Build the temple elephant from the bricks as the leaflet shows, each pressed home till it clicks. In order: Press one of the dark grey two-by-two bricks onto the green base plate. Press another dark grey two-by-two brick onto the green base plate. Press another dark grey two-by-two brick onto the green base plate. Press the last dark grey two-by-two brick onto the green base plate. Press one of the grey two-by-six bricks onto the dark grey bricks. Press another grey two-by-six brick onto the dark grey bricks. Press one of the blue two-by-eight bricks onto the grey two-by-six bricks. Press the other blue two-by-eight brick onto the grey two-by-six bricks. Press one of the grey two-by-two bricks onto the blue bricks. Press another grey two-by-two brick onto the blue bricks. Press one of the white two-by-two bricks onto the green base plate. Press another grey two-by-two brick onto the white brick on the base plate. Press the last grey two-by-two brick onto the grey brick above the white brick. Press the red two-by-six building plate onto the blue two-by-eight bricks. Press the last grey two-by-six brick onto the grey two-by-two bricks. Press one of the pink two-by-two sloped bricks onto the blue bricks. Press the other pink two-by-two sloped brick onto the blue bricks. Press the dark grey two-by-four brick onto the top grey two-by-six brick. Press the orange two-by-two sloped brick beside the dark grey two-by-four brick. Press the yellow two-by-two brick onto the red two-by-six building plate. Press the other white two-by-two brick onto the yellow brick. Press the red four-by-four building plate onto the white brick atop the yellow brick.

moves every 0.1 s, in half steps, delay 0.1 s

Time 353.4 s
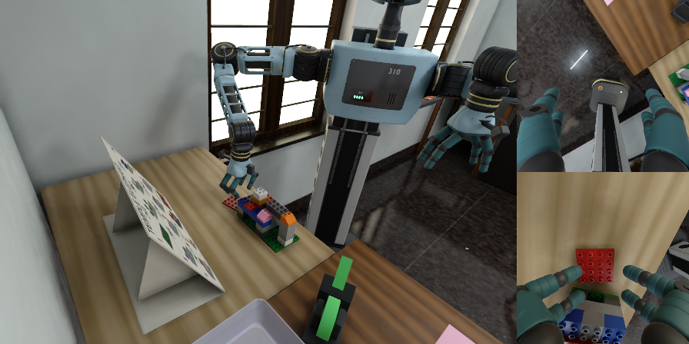C532 R496646449500600500559500580047t519468615i519532615m481532616r481469615e477554514 L624579401500600501400500499112t519566631i519434631m481434631r481566631e694540427

R488480489
R491498490
R494514495
R497518499
R500512500
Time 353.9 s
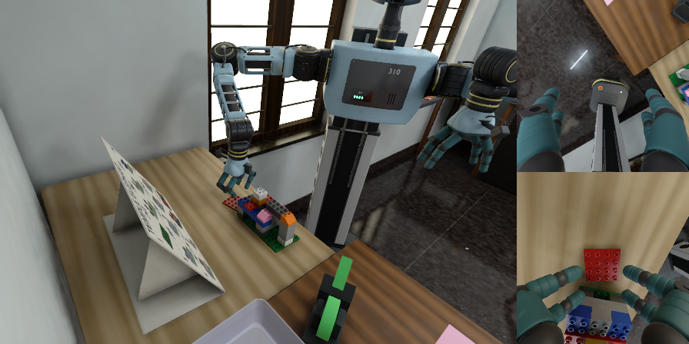C532 R494645447500600500559500580047t519468615i519532615m481532616r481469615e477554513 L624579401500600501400500499112t519566631i519434631m481434631r481566631e694540427

hold
R503500501
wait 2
R503514501
R503530501501502502500
R503544501
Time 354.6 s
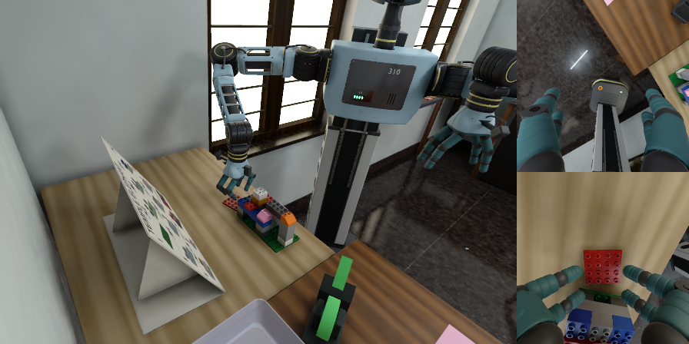C532 R494647447500600500559500580047t519468615i519532615m481532616r481469615e477555512 L624579401500600501400500499112t519566631i519434631m481434631r481566631e694540427

R501546502
R501538502
R501526502
R503514501
R501506502
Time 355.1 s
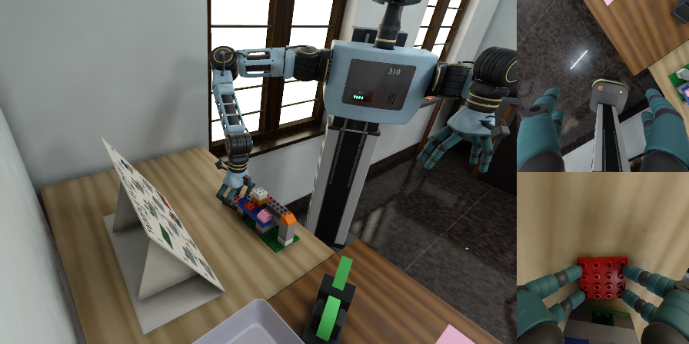C532 R494655447500600501560500580047t519468615i519532615m481532616r481469615e477557507 L624579401500600501400500499112t519566631i519434631m481434631r481566631e694540427

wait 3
Rt500504499i500494498m500494498r500506498
hold
hold
Rt500505499i500493498m500493498r500507498
Rt500506498i500492497m500492497r500508497
R501504502500500500500i500491497m500491497r500509497
Rt500507498i500490497m500490497r500510497
Ri500489496m500489496r500511496
R501494502
R501476502t500509497i500487495m500487495r500513495
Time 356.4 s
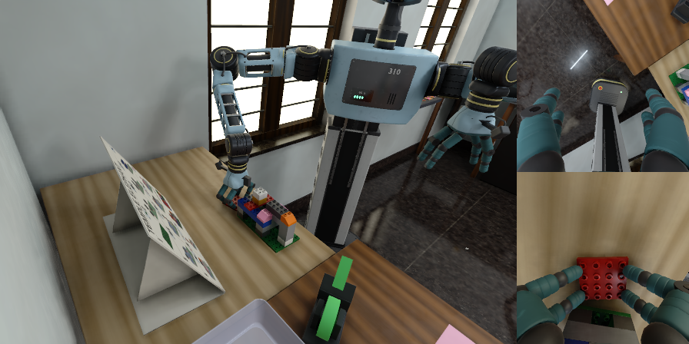C532 R494656447500600500560500580047t519468615i519531615m481532615r481469615e477557507 L624579401500600501400500499112t519566631i519434631m481434631r481566631e694540427

R501452502500492500500
R503432501500476500500t500508496i500489495m500488495r500512495
R506416498500456500500i500488494
R511404494500434500500t500509496i500487494m500486494r500513494
R517400486500418500500i500486494r500514494
